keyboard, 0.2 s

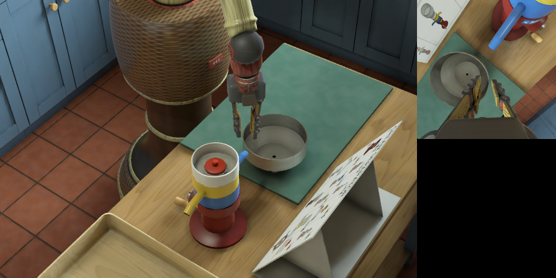R 46 1300 1313, 0 100 1, -99 0 -11, 27. Camera 1444, -3 71 70, 100 4 0

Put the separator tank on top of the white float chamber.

> a5 f17 w4
